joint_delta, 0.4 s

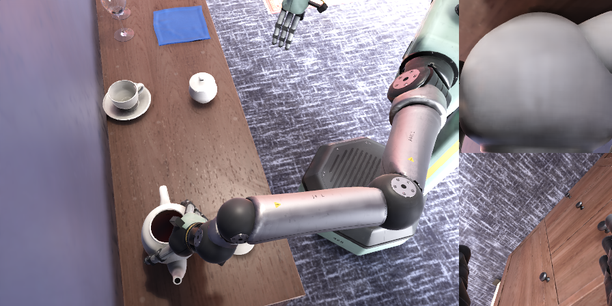R joints 130 3 -110 92 -71 40 89, 484 37 910, 0 0 -100, 0 100 0, 126, tips 0 -75 145, 23 74 147, 0 74 147, -23 74 147. L joints 36 104 -38 64 -63 31 -29, 428 781 873, 57 -6 -82, 10 99 0, 126, tips 0 83 140, 23 -71 146, 0 -74 146, -23 -67 146. Torso joints 521. Camera 177 952 1697, 26 -44 -86, -86 -51 1

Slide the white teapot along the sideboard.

L508503495508500497505493t500475510i500516503m500515504r500513503
